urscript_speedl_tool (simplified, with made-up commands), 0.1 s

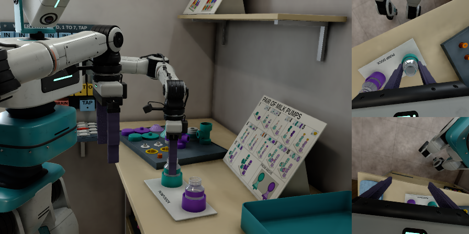R -155 302 861, 0 100 0, -35 0 94, 128. L 3 465 1151, 0 100 0, -4 0 100, 51. Base. Camera 529, 1 25 97, 100 -3 0

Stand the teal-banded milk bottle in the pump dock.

right: speedl(in_tool([0.000, 0.000, 0.000, 0.00, 0.00, 0.00]), a=5)
right: rq_move(0)
left: speedl(in_tool([0.000, 0.000, 0.000, 0.00, 0.00, 0.00]), a=5)
left: rq_move(126)
set_base([0.000, 0.000, 0.00])
